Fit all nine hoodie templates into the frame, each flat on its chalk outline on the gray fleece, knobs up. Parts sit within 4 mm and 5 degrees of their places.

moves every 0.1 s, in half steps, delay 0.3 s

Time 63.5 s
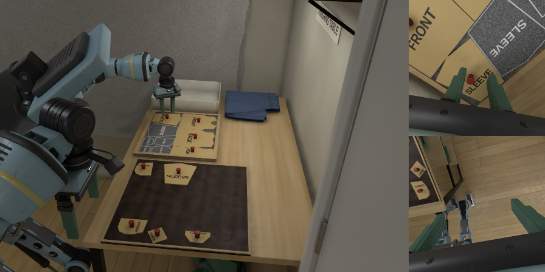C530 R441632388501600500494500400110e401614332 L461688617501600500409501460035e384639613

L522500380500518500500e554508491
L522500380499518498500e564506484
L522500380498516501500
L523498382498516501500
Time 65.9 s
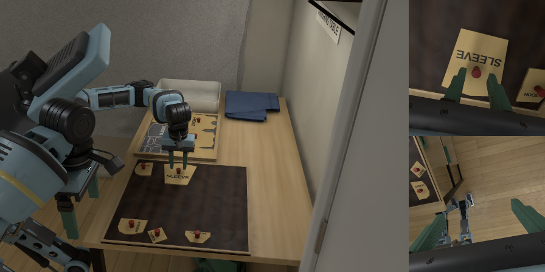C530 R441632388501600500494500400110e401614332 L480696519500600498400500506035e439651584

hold
L500502500
hold
hold
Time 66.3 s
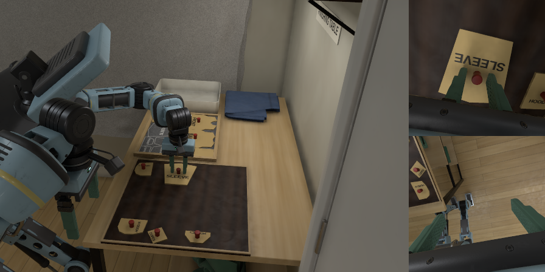C530 R441632388501600500494500400110e401614332 L480700519500600499400500506019e439653584

L500494500
L501488502
L499470506500498500500
L495456515500492500500
L489448538500478500500e480470528
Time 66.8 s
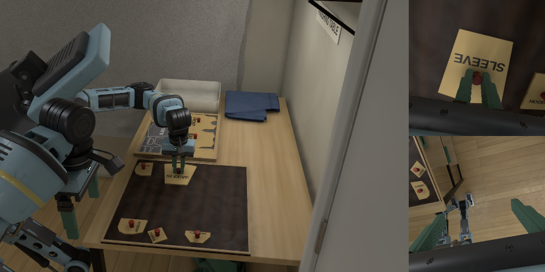C530 R441632388501600500494500400110e401614332 L480699519500600498400500506015e439652584

L482450564500464500500
L472462592500448500500
L467480610500438500500
L465494621501432502500
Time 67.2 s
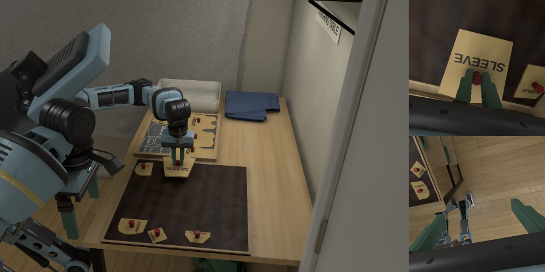C530 R441632388501600500494500400110e401614332 L478690525500600498400500495015e434647590

L466498623501432502500
L466500623500432500500
L466500623500430500500
L464500624501430502500
